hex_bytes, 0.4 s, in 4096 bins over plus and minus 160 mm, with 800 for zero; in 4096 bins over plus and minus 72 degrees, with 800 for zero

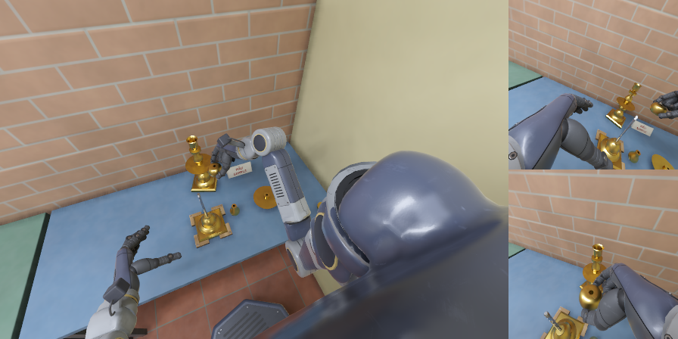R -125 504 417, -48 84 -24, -45 0 89, 26, tips 15 19 124, 15 74 125, 6 45 62, -10 43 56, -22 42 50. L -244 521 183, 43 55 72, 84 6 -54, 96, tips 15 12 123, 21 -106 124, 4 -106 125, -13 -107 122, -28 -104 102. Base. Camera 762, 0 77 64, 100 0 0

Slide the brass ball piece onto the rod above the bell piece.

ABD62197D850800784E4F800800800800800800800800800800800800800800800800800800800800800000800800800800800800800800800800800800800800800800800800
